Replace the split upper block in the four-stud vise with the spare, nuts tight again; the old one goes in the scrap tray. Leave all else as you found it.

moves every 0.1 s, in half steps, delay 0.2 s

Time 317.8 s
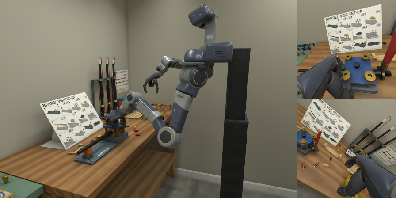C511 R504557600500600500407500537069t515505625i524589626m506589626r490540566l479539559e583514647 L450598533498591541600500505028t516482606i516424608m506456574r490460566l478461560e523589461

L503498497
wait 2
Lt500499500i500502500
Lt501495500i501505500
Li501505500
Li501505500
Lt500498500i501505500
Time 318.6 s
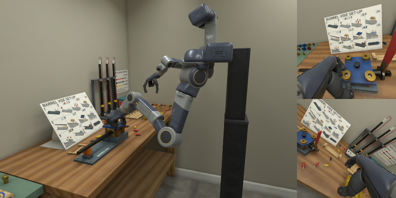C511 R504557600500600500407500537069t515505625i524589626m506589626r490540566l479539559e583514647 L450598533498591541600500505027t516482606i516425608m506456575r490460566l478461560e524589461

Li501505500
Lt499504500i500505500
Lt500498499i500504498m500500499
Lt501489496i502511494m500500497r500500498l501499498
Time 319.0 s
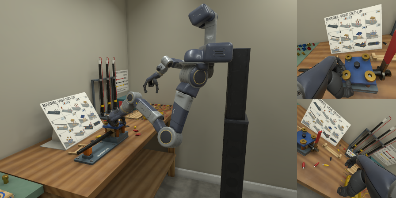C511 R504557600500600500407500537069t515505625i524589626m506589626r490540566l479539559e583514647 L450598533498591541600500505018t517477607i517431608m506456575r490460566l478461560e524589461

Lt502478492i504519489r500500497l501500497
Lt503476490i505522486m500500497l501500497
L502498499501514502500m500500497r500500497l501500497e492494488
L501498502501534502500t502475488i503525484m500500497r500500497
